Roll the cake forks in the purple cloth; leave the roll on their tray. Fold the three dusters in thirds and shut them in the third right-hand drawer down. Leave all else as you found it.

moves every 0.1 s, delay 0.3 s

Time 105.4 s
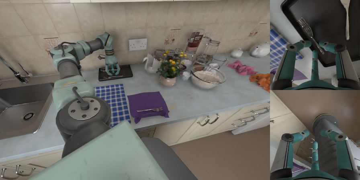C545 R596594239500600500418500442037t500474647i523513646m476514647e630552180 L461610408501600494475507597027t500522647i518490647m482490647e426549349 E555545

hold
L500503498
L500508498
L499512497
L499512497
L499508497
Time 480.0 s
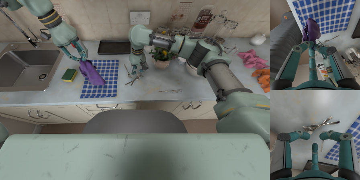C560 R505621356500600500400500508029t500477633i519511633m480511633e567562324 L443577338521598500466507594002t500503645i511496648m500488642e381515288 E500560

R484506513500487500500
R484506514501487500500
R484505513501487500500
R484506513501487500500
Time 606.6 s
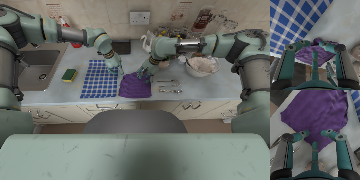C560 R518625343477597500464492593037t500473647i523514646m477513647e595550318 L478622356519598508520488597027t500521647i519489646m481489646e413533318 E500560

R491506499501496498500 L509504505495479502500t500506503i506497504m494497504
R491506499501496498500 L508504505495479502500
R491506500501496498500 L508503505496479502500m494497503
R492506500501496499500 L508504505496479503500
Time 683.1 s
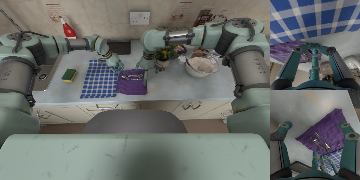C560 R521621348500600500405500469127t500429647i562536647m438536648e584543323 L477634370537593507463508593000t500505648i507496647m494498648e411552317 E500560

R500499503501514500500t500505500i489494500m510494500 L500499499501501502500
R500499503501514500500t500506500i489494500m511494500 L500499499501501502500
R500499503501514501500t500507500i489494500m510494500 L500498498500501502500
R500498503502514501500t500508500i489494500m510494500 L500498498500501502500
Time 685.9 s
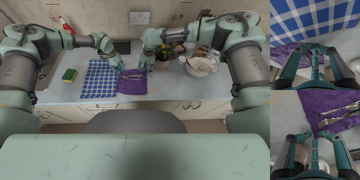C560 R521625363500600509437493577022t500481647i516510647m484510647e578540324 L477634369523597506471500596000t500505648i507496647m494498648e418547320 E500560

R501502506501514502500 L501498499500501502500
R501502506501514502500 L501498499501501502500
R501502506501514501500 L500499499501501502500
R501504507501514501500
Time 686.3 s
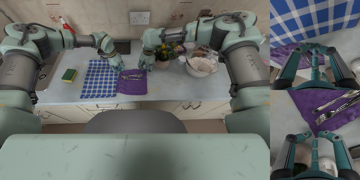C560 R521626365500600509449492586022t500481647i516510647m484510647e577540324 L477634369521597506472500596000t500505648i507496647m494498648e419546320 E500560

R501508508500514501500 L500498498500501502500
R503513509499514501500 L500498499500501502500
R503513508499512501500
R503511507499509501500
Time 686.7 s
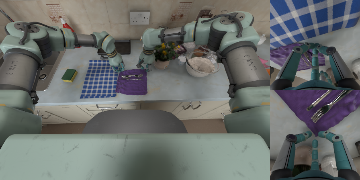C560 R522627368500599510465490593022t500481647i516510647m484510647e575542325 L477634369519598507473499596000t500505648i507496647m494498648e419546321 E500560

L501499498501500501500
R501502501
hold
R501498498501500500500 L500498498500500500500
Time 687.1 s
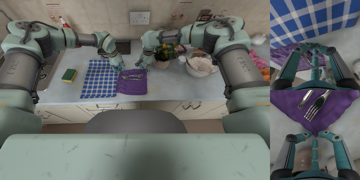C560 R522632371500600509478492597022t500481647i516510647m484510647e573545325 L477634370518598506474498596000t500505648i507496647m494498648e420545321 E500560

hold
hold
hold
R500499499
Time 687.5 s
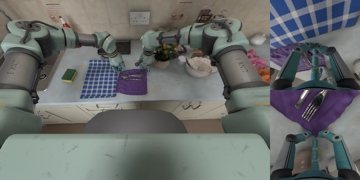C560 R523632371500600509479491597022t500481647i516510647m484510647e573545325 L477634369517598507474498596000t500505648i507496647m494498648e420545321 E500560

R500501499499500500500
R500503498498500500500
R499505498497500500500
R499506498496500500500
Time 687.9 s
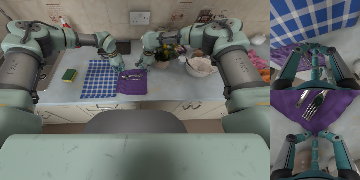C560 R523632372500600509479491597022t500481647i516510647m484510647e573545325 L477634369517598507474498596000t500505648i507496647m494498648e420545321 E500560

R499506498496501500500
R500505497
hold
hold
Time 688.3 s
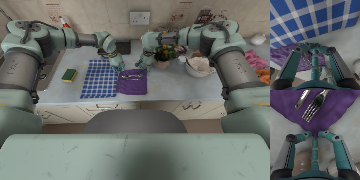C560 R522635371500600505479496598022t500481647i516510647m484510647e571548325 L477634369517598507474498596000t500505648i507496647m494498648e420545321 E500560

hold
R501499499
R501500499
R501501499
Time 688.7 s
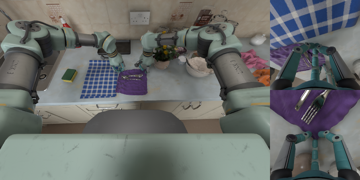C560 R522636371500600504480497598021t500481647i516510647m484510647e571548325 L477634369517598507474498596000t500505648i507496647m494498648e420545321 E500560

R500502499
R500503499t500499500
hold
R501502498
hold
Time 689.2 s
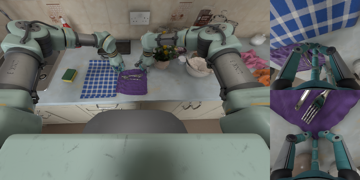C560 R522636371500600504480496598021t500482646i516510647m484510647e571549326 L477634370517598507474498596000t500505648i507496647m494498648e420545321 E500560

Rt500498501
hold
Ri501500500
Rt500497501
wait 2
Rt500503501i496497500m504497500
hold
R501502499t500503501m505497500
Rt500504501i496498500m505497500
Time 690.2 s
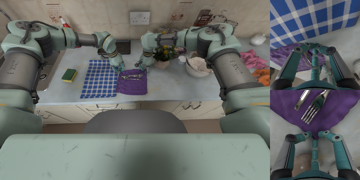C560 R522636371500600504480497598018t500483646i515509647m485508647e571549326 L477634370517598507474498596000t500505648i507496647m494498648e421545321 E500560

Rt500504501i496498500m505497500
Rt500504501i496498500m505497500
Rt500504501i495498500m505497500
Rt500504500i495498500m505497500
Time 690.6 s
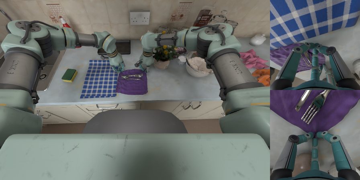C560 R522636372500600504480497598007t500489646i511506647m491505647e571549326 L477634370517598507474498596000t500505648i507496647m494498648e421545321 E500560

Rt500505500i495497500m505497500
Rt500505500i494497499m506497499
Rt500502499i497498498m503498498
R501503498t500515492i481489488m519489487
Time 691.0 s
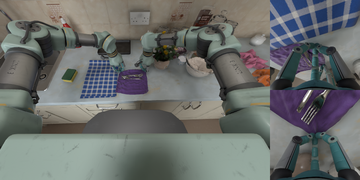C560 R522636372500600504480496598000t500493647i508505648m494503648e571549326 L477634370517598507474498596000t500505648i507496647m494498648e421545321 E500560

Rt500527482i467481472m533481471
Rt500535472i460477457m541476455
Rt500534473i462478459
hold
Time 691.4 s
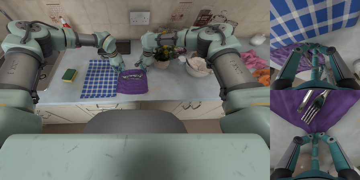C560 R522636372500600504480496598000t500495647i505503647m495503648e571549326 L477634370517598507474498596000t500505648i507496647m494498648e421545321 E500560

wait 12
R501502497499500501500 L500498499
R502500497500500502500 L500497499500502501500
R503498496500501503500 L499496499499503501500
R504495496501501503500 L499495498499503502500
R504494496501501503500 L499495498499503502500
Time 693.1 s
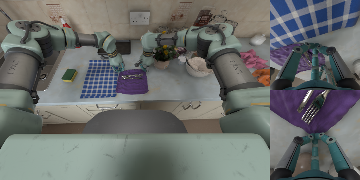C560 R522636371500600504480496598000t500495647i505503647m496503648e571549325 L477634370517598507474498597000t500505648i507496647m494498648e421545321 E500560

R504492496501501503500 L499495497500503502500
R504492496501501503500 L499496498499504501500
R505492497501501503500 L499496498499504501500
R504493497501501504500 L499495498499503501500
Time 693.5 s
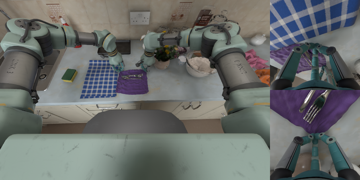C560 R523635370497600505481495598000t500495647i505503647m496503648e575548325 L476632369515599505478498598000t500505648i507496647m494498649e421544321 E500560

R503494497501501503500 L500496498500502501500
L499497498500501501500
hold
Rt500525483i470483474m530482472
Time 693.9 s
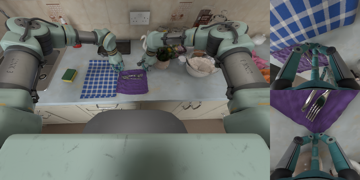C560 R524632370493600506482492598000t500495647i505503647m496503648e579546324 L476631369514599504482499598000t500505648i507496647m494498649e422543321 E500560

Rt500523484i473485477m528484475
Rt500518487i477487482m523486480
Rt500514491i482490487m518489485
Rt500512492i485492489m515490488
Rt500510494i487494491m513492490
R498499499500499499500t500500496i496499495m504497494
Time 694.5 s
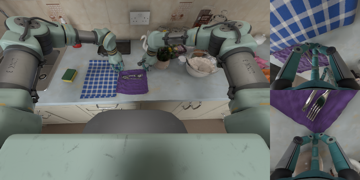C560 R525632370493600506482492598000t500494647i505503647m495504647e579546324 L476631369514599503482499598000t500505648i507496647m494498649e422543321 E500560

R496500500499498498500t500487499i510507499m490505498
R494500500499497497500t500480500i517511501m482509500
R494500500499497497500m483509502
R494500500t500491501m489506502
R494500500499497498500m496502501
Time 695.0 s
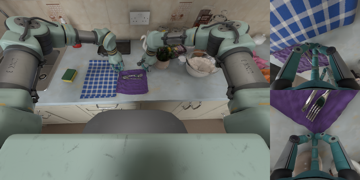C560 R523632370494600505481494598015t500483645i513508645m487507645e577547324 L476631369514599503482499598000t500505648i507496647m494498649e422543321 E500560

R494500500499497498500i501500500m500501500
R494499500499497497500t500501500m501500500
R494500500500497497500i499499500
R494500499i499499500
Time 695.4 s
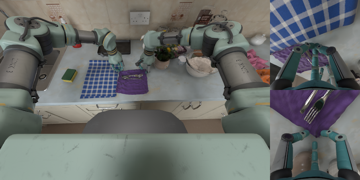C560 R521633371497600504477496597037t500474646i523514647m477513647e573547325 L476631369514599503482499598000t500505648i507496647m494498649e422543321 E500560

Rt500501500
Rm501500500
R500498499500500500500t500501500i499499500
R501498499
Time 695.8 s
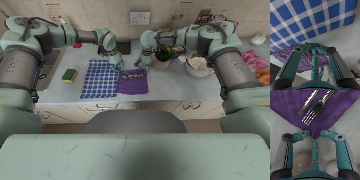C560 R519633371500600504474496597035t500475646i522513647m478513647e570548325 L476631369514599503482499598000t500505648i507496647m494498649e422543321 E500560

hold
R501499499
R500501499
R500503498
R500505498
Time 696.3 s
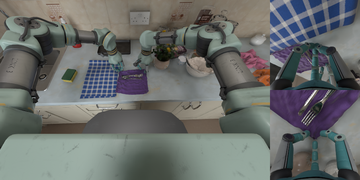C560 R519633371500600504474496597033t500476646i521513647m479513647e570548325 L476631369514599503482499598000t500505648i507496647m494498649e422543321 E500560

R501505498
hold
hold
hold
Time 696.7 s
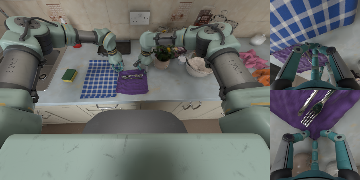C560 R519635371500600504474496597033t500476646i521513647m479513647e569549325 L476631369514599503482499598000t500505648i507496647m494498649e422543321 E500560

hold
R500500499
R500501499
R500502499
R501503498
hold
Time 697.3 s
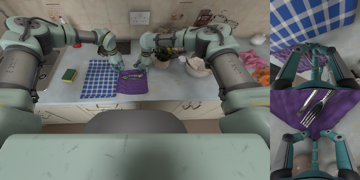C560 R519636371500600504474496597033t500476646i521513647m479513647e569549325 L476631369514599503482499598000t500505648i507496647m494498649e422543321 E500560

hold
R500502499t500499501
hold
Rt500499502
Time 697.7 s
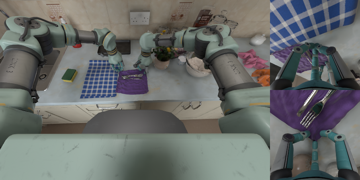C560 R519636371500600504474496597032t500477646i521513647m479513647e569550326 L476631369514599503482499598000t500505648i507496647m494498649e422543322 E500560

hold
Rt500498502
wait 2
Rt500505500i496497500m505497500
R501502498
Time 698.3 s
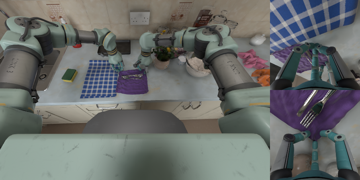C560 R519636371500600503474497597032t500477647i521512647m479513647e569550326 L476631369514599503482499598000t500505648i507496647m494498649e422543322 E500560

Rt500505500i495497500m505497500
Rt500504501i495497500m505497500
Rt500504501i495497500m505497500
Rt500504501i495497500m505497500
R501502499t500505500i495497499m505497499
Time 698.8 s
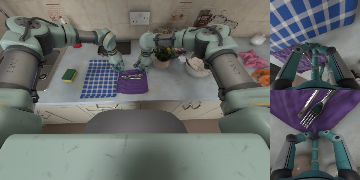C560 R519636371500600503474497597019t500484646i516509647m484509647e569550326 L476631369514599503482499598000t500505648i507496647m494498649e422543322 E500560

Rt500505500i495497499m505497499
Rt500504500i495497500m505497500
Rt500504500
Rt500504500i495497500m504497500
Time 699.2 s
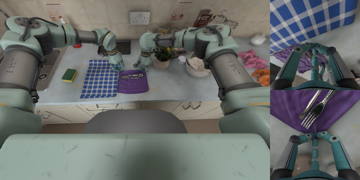C560 R519636371500600504474496597006t500491646i510506647m490506646e569550326 L476631369514599503482499598000t500505648i507496647m494498649e422543322 E500560

Rt500501500i494497499m506496499
R501503498t500504498i494497497m505497497
Rt500518490i478487484m522487484
R501503498t500529480i465480468m534480468
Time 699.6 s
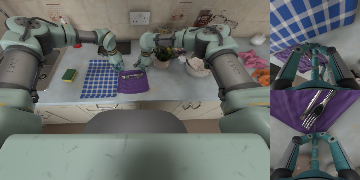C560 R519636371499600504474496597003t500491648i509505648m492505648e569550326 L476631369514599503482499598000t500505648i507496647m494498649e422543322 E500560

Rt500534473i460477457m540477458
R501502498i460477458
Rt500533474
hold
R501502498
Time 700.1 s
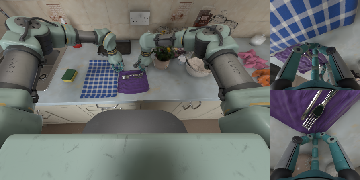C560 R519636371499600504474496597001t500493646i508505647m493505647e569550326 L476631369514599503482499598000t500505648i507496647m494498649e422543322 E500560

hold
hold
R501503498
hold
hold
R501502498
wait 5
R502500497500501500500 L501498499
R503498497500502501500
R505496497500503502500
R505494497501503503500 L501499498
R505492497501503503500 L502499498
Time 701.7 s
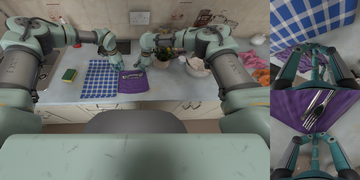C560 R520636371499600504476496597001t500493646i508505647m493505647e570549325 L476631369514599503482499598000t500505648i507496647m494498649e422543322 E500560

R504492496501503503500
R504492497501503502500
R504492497501503502500 L501498498
R504493498501503502500
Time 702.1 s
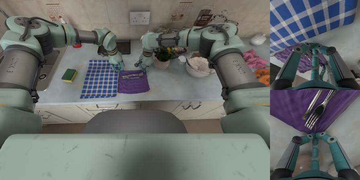C560 R521634370496600505479494598001t500493646i508505647m493505647e574548325 L476631369514599503482499598000t500505648i507496647m494498649e422543321 E500560

hold
hold
hold
hold
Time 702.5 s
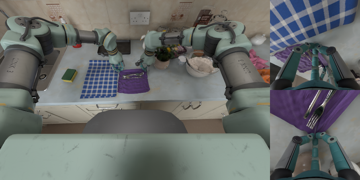C560 R522632370494600506482493598001t500493646i508505647m493505647e577547324 L476631369514599503482499598000t500505648i507496647m494498649e422543322 E500560

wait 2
R500496497 L500497497
R500494496 L499496494
R501492495 L499495492
R501492494 L499495491
R501491494 L499495492
R501491494 L499495492
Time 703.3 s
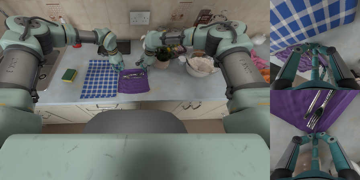C560 R522631369494600506482493598001t500493646i508505647m493505647e577546324 L476631368514599503482499598000t500505648i507496647m494498649e421542321 E500560

R501493494 L499496490
R501495492 L499497488
R501496491 L499498487
R501495491 L499498487
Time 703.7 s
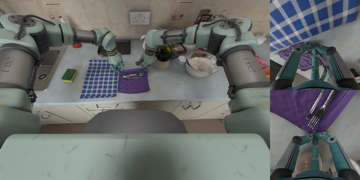C560 R522629368494600506482493598001t500493646i508505647m493505647e579544324 L476629366514599503482499598000t500505648i507496647m494498649e420540321 E500560

R501495491 L499499487
R501496491 L499499487
R502497491 L499500487
R502499491 L499500488
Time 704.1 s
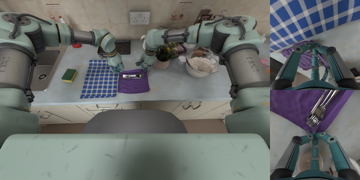C560 R522628365493600506483493598001t500493646i508505647m493505647e580542324 L476629361514599504482499598000t500505648i507496647m494498649e417539320 E500560

R502499491 L499501488
R501500490 L499502489
R501499490 L499502489500501501500
R501500491 L499502489
